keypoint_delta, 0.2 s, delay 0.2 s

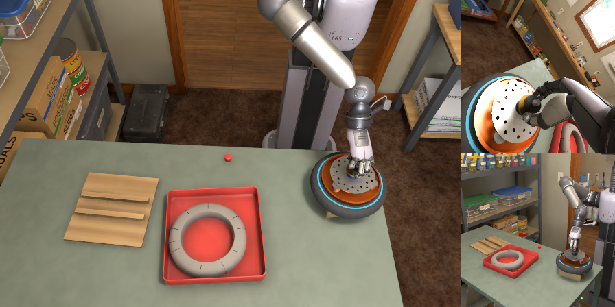R 324 818 546, -1 100 1, 9 1 -100, 34, tips 13 16 104, 20 63 105, 5 62 105, -8 34 54. Base. Camera 984, 0 81 58, 100 0 0

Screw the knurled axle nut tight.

R498499500489501473516499521t500509499i500497500m500496499r500500501 B500500500
